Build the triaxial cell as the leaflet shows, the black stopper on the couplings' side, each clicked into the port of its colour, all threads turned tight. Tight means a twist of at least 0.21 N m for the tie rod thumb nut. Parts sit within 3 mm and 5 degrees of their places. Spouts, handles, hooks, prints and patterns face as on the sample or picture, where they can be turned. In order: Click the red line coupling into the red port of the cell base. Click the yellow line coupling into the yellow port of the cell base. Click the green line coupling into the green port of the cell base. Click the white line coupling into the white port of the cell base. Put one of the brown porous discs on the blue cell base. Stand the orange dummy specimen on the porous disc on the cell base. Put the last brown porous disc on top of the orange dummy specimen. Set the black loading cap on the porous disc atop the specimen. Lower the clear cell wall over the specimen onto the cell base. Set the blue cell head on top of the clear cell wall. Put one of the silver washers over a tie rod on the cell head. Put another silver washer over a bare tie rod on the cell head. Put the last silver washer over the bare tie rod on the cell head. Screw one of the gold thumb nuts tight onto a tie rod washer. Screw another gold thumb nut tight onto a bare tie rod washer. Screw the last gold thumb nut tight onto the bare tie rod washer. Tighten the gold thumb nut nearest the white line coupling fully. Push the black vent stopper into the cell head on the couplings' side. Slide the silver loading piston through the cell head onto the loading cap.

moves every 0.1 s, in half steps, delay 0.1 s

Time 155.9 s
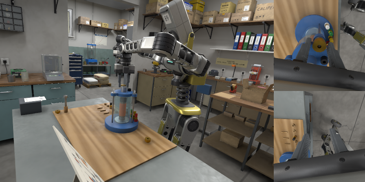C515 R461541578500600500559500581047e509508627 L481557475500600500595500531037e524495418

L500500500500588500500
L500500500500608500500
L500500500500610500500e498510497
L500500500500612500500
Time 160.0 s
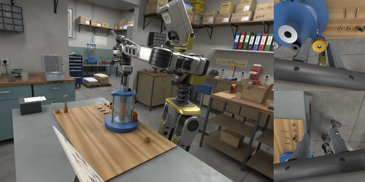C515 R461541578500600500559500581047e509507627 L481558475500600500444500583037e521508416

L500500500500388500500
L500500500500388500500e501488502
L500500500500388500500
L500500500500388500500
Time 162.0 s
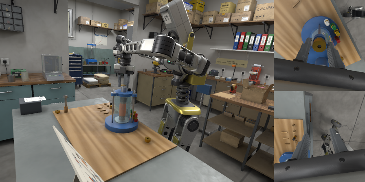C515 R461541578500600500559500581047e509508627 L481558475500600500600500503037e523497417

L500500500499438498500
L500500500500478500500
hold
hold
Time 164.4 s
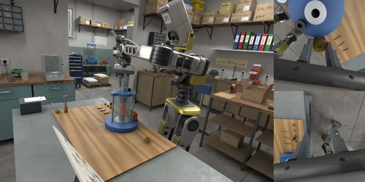C515 R461541578500600500559500581047e509508627 L481558475500600500407500537028e522507416

L500500500499612498500
L500500500499612498500e500500500
L500500500499612498500
L500500500499612498500
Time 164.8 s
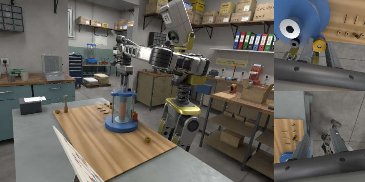C515 R461541578500600500559500581047e509508627 L481558475500600500465500594028e522508416

L500500500499612498500
L500500500500612500500
L500500500500610500500
L500500500500596500510
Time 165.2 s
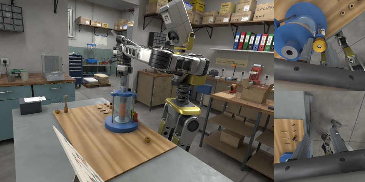C515 R461541578500600500559500581047e509508627 L481558475500600500544500590028e521510416

L500500500500534500509
L500500500500466500500
L500500500500422500500e499490503
L500500500500402500500
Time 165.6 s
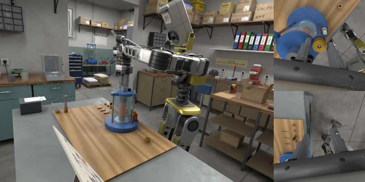C515 R461541578500600500559500581047e509508627 L481558475500600500536500593037e521510416

L500500500500394500500
L500502500500392500500
L500500500500394500500
L500500500500394500500
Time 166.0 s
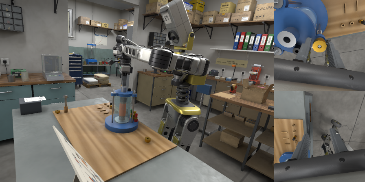C515 R461541578500600500559500581047e509508627 L481558475500600500459500591037e521509416

L500500500500394500500e499490503
L500500500500396500500
L500500500500408500500
L500500500500426500500
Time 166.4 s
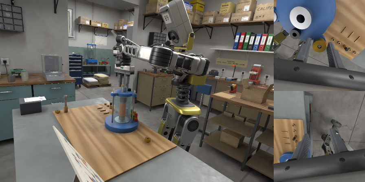C515 R461541578500600500559500581047e509507627 L481558475500600500408500539037e522507416

L500500500500458500500
L500500500500486500500
hold
hold
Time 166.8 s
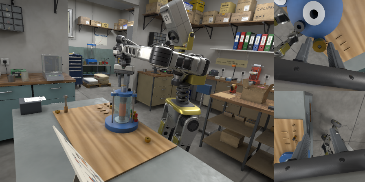C515 R461541578500600500559500581047e509508627 L481558475500600500402500521037e522507416

L500500500500538500482
L500500500500576500500
L500500500500598500500e500502500
L500500500500606500500
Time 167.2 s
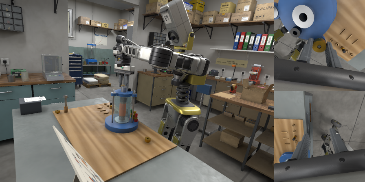C515 R461541578500600500559500581047e509508627 L481558475500600500422500562029e522507416

L500500500500612500500
L500500500500612500500
L500500500500612500500
L500500500500612500500
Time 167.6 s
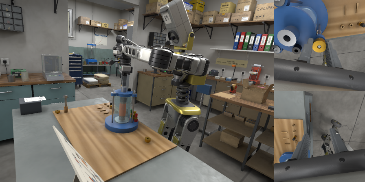C515 R461541578500600500559500581047e509508627 L481558475500600500493500600029e521509416

L500500500500604500500
L500500500500590500500e500498500
L500500500500554500500
hold
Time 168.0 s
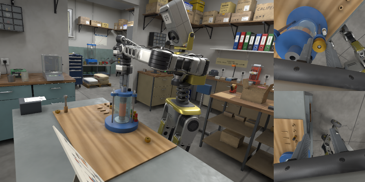C515 R461541578500600500559500581047e509507627 L481558475500600500552500585029e521509416

hold
hold
L500500500500500500510
L500500500500500500509
hold
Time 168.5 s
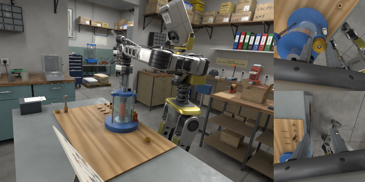C515 R461541578500600500559500581047e509507627 L481558475500600500553500585039e521509416

hold
L500500500500480500500
L500498500500446500500
L500496500500420500500
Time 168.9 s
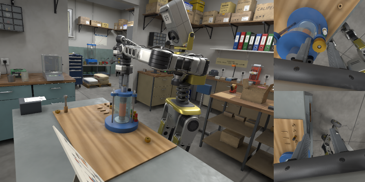C515 R461541578500600500559500581047e509507627 L481558475500600500544500590038e521509416

L500496500500412500500
L500496500500410500500
L500496500500410500500
L500496500500410500500
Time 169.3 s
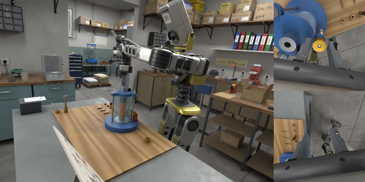C515 R461541578500600500559500581047e509507627 L481557475500600500480500598038e521508416

L500496500500410500500e501486502
L500494500500410500500
L500494500500410500500
L500490500500430500500
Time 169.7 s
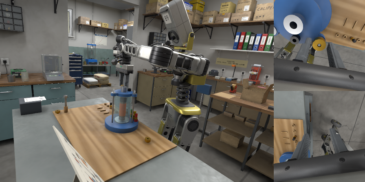C515 R461541578500600500559500581047e509508627 L481556475500600500424500565038e522506416

L500482500500466500500
L504472495500490500500
L508468491500494500500
L517476477500486500504
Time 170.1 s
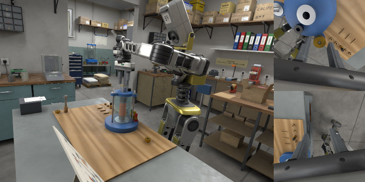C515 R461541578500600500559500581047e509508627 L481551475500600500410500544038e523503416

L528492461500478500500
L537502449500470500500
L542504441500464500500
L543502438500462500500
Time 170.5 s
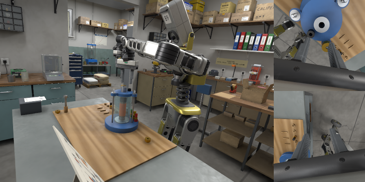C515 R461541578500600500559500581047e509508627 L488550466500600500404500527042e531503406

L543502438500464500500
L541508442500466500500
L540524445499466498500e557508463
L540544445499466498500
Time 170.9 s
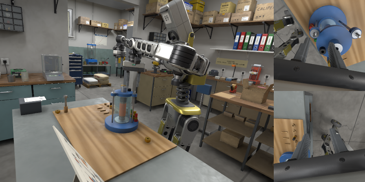C515 R461541578500600500559500581047e509508627 L497551453500600500400500500042e544505396

L543564443500466500500
L544578440500464500500
L542582441499464498500
L542580441499464498500
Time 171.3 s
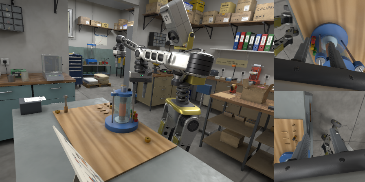C515 R461541578500600500559500581047e509508627 L506566440500600500404500473042e559513389

L544576440500464500500
L542564441500466500500
L540546445500468500500
L534542455500472500500
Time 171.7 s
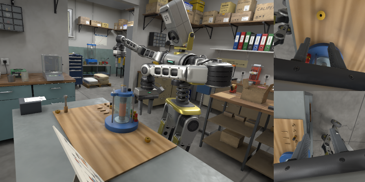C515 R461541578500600500559500581047e509508627 L515581427501600500414501449042e575518386

L525552467500480500500
L516568479500488500500
L507580489500494500500
L502570496
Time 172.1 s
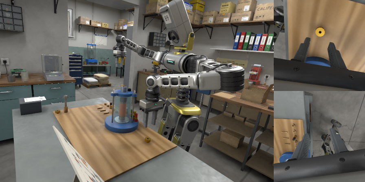C515 R461541578500600500559500581047e509508627 L520593421501600501421501438042e579520386

L500548500
L500526500
L500510500
hold
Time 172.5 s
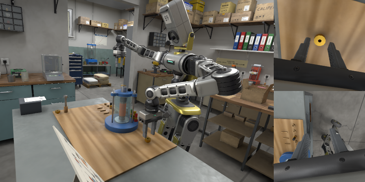C515 R461541578500600500559500581047e509508627 L520603421501600501422501438042e578522386

hold
hold
L500506500500498500500e493492500
L498514501e489500502
L497522499e489506502
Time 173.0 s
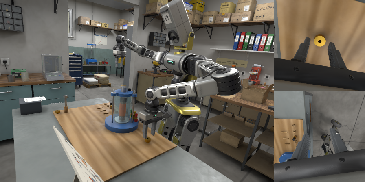C515 R461541578500600500559500581047e509508627 L520604421501600500422501437042e577522386

L500530500498500501500
L500524500498500501500
L500514500
L500506500
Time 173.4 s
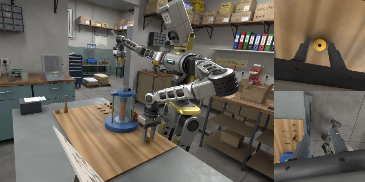C515 R461541578500600500559500581047e509508627 L520609421500600500422500437042e575523386

L500502500
hold
L500500500500500500477
hold
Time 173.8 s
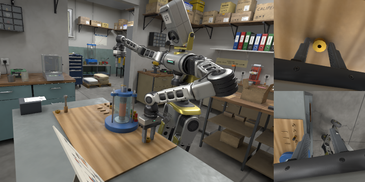C515 R461541578500600500559500581047e509508627 L520609421500600500422500437041e575523386

hold
hold
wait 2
L500490500
L500476500500498500500
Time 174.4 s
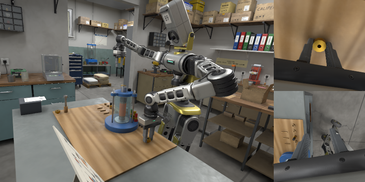C515 R461541578500600500559500581047e509508627 L520608421500600500422500437029e575523386

L496458505500490500500
L491446512500482500500
L488444519500472500500
L485448522500466500500
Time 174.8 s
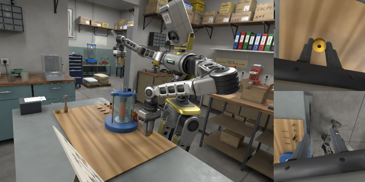C515 R461541578500600500559500581047e509508627 L518598423500600500431500428029e576521386

L483452523500462500500
L483452523500462500500
L483452523500462500500
L483452523500462500500
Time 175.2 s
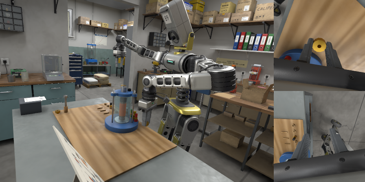C515 R461541578500600500559500581047e509508627 L515588428500600500454500411029e572519386

L486452524500462500500
Re500500500 L484452525500464500500e474482503
L485452522500464500500e473482506
L483452523500462500500e473482506
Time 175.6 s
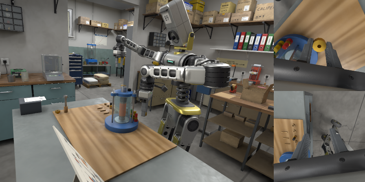C515 R461541578500600500559500581047e509507627 L511577433500600500480500402029e566516387

L483452523500462500500
L485452522500462500500
L486452524500462500500
L483452523500462500500
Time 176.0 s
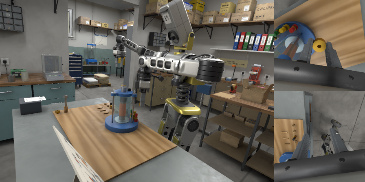C515 R461541578500600500559500581047e509508627 L508567438500600500508500400029e560513389

L483454523500462500500
L483454523500462500500
L483454523500462500500
L485454522500462500500
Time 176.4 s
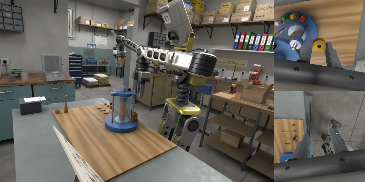C515 R461541578500600500559500581047e509508627 L505557443500600500536500407029e554509391

L485456522500462500500
L483456523500462500500
L483458523500464500500e475470517
L486458524500464500500
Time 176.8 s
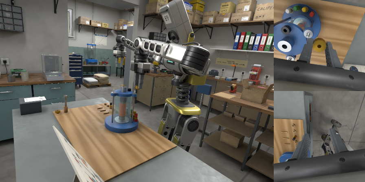C515 R461541578500600500559500581047e509508627 L501547448500600500561499420029e548503395

L485460522500464500500
L487466521500466500500
L488482516500474500500
L493498511500482500500
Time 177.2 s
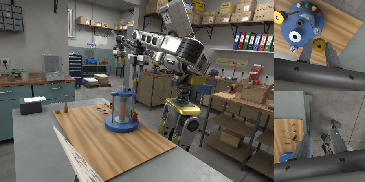C515 R461541578500600500559500581047e509508627 L498540453500600500578499437029e543499398

L497514506500490500500
L499520503
L500516500
hold
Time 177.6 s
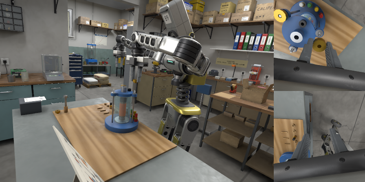C515 R461541578500600500559500581047e509508627 L498544454501600500581499441029e543500398

hold
hold
L500510500
L500522500
L500534500
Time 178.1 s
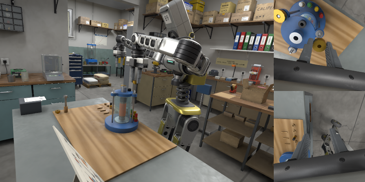C515 R461541578500600500559500581047e509508627 L498546454500600500581499441029e543501398

L499538498501500502500
L500532500
L502522499
L500516500
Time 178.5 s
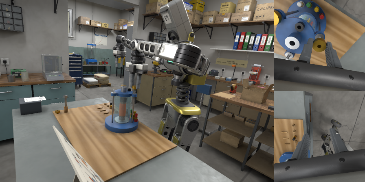C515 R461541578500600500559500581047e509508627 L498553453500600500581500441029e543504397

L500516500
L500516500
L500512500
L500506500
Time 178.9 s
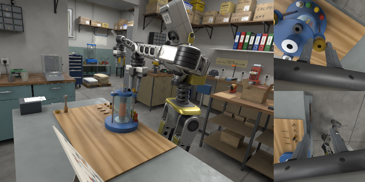C515 R461541578500600500559500581047e509508627 L498556453500600500581500441029e543505397

hold
hold
L499500498500534500500
L499500498500572500500e500500500
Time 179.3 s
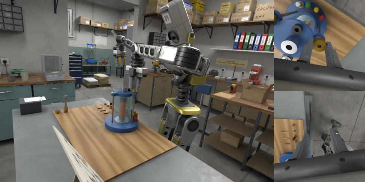C515 R461541578500600500559500581047e509508627 L498556454500600500575500433028e543506397

L499500498500596500500
L499500498500606500500
L497500499500610500500
L497500499500612500500
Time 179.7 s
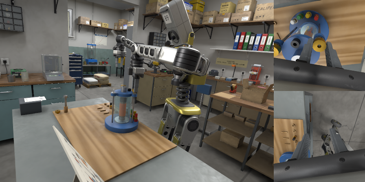C515 R461541578500600500559500581047e509507627 L498556453500600500509500400028e543507397

L498500501500612500500e498502501
L498500501500612500500
L498500501500612500500
L498500501500612500500
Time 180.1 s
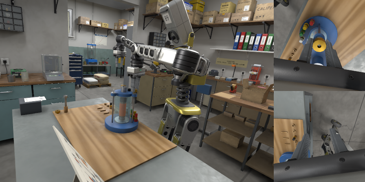C515 R461541578500600500559500581047e509508627 L498556453500600500433500426028e542508397

L498500501500614500500
L498500501500614500500e498502501
L498500501500612500500
L498500501500612500500
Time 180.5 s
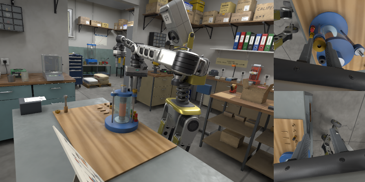C515 R461541578500600500559500581047e509508627 L498556453500600500400500500028e542510397

L500500500500612500500
L500500500500612500500
L500500500500612500500e500502500
L500500500500612500500
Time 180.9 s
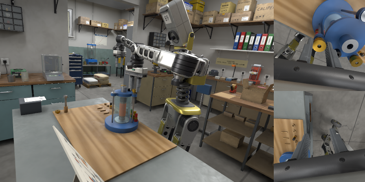C515 R461541578500600500559500581047e509508627 L498556453500600500433500574028e542511397

L500500500500612500500
L500500500500612500500
L500500500500612500500e498504501
L500500500500612500500
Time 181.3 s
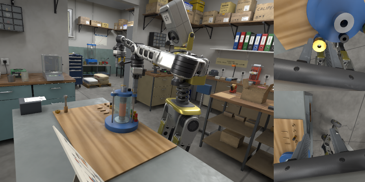C515 R461541578500600500559500581047e509508627 L498556453500600500509500600028e542512397

L500500500500602500500
L500500500500586500500
L500500500500552500500e502494499
hold
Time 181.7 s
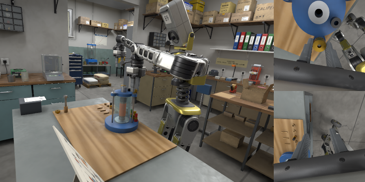C515 R461541578500600500559500581047e509508627 L498556454500600500564500577028e541513397

hold
L500500500500500500500
L500500500500494500510
L500500500500458500509
